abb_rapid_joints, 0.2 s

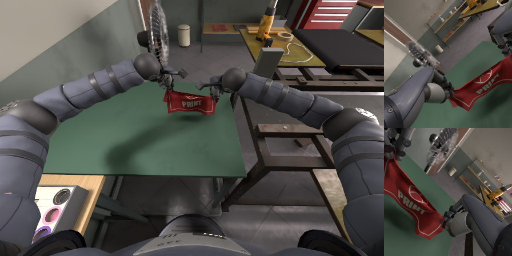R joints 74 33 -78 96 37 -68 58, 650 -100 127, 19 0 -98, 97 15 19, 0, tips 18 33 124, 22 48 125, 7 48 126, -12 47 122, -28 49 109. L joints 78 33 -76 97 42 -71 56, 651 98 170, 19 0 -98, -97 15 -18, 0, tips 16 -41 125, 22 -53 126, 4 -49 125, -12 -47 122, -27 -49 110. Torso joints 692. Base. Head 0 52. Camera 125 0 556, 62 0 -79, 0 -100 0
T_ROB_R: MoveAbsJ [74.1,33.4,-77.5,96.4,37.0,-68.0,58.1], vmax, fine, tool0;
T_ROB_R: g_MoveTo 0.0;
T_ROB_R: Set_thumb [17.6,33.4,123.8];
T_ROB_R: Set_index [21.7,48.0,124.9];
T_ROB_R: Set_middle [6.9,48.0,126.2];
T_ROB_R: Set_ring [-12.2,46.6,121.8];
T_ROB_R: Set_little [-27.6,48.6,109.2];
T_ROB_L: MoveAbsJ [78.3,33.1,-75.8,96.5,41.7,-71.1,56.3], vmax, fine, tool0;
T_ROB_L: g_MoveTo 0.0;
T_ROB_L: Set_thumb [16.4,-40.7,125.2];
T_ROB_L: Set_index [22.4,-53.0,126.5];
T_ROB_L: Set_middle [4.0,-49.2,124.7];
T_ROB_L: Set_ring [-12.4,-47.1,122.1];
T_ROB_L: Set_little [-27.1,-48.8,109.6];
Set_torso [691.7];
Set_base [0.0,0.0,0.0];
Set_head [0.0,52.0];

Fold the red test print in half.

T_ROB_R: MoveAbsJ [72.3,32.7,-77.8,94.3,36.1,-66.6,58.3], vmax, fine, tool0;
T_ROB_R: Set_thumb [19.4,68.8,107.2];
T_ROB_R: Set_index [17.9,27.6,114.8];
T_ROB_R: Set_middle [4.7,36.6,119.8];
T_ROB_R: Set_little [-27.5,48.6,109.2];
T_ROB_L: MoveAbsJ [76.4,32.8,-76.3,95.4,40.3,-70.0,56.8], vmax, fine, tool0;
T_ROB_L: Set_thumb [20.3,-79.1,104.3];
T_ROB_L: Set_index [18.5,-29.3,115.1];
T_ROB_L: Set_middle [4.9,-39.8,119.0];
T_ROB_L: Set_ring [-12.4,-47.5,122.0];
T_ROB_L: Set_little [-27.0,-48.8,109.6];
Set_head [-0.2,52.0];
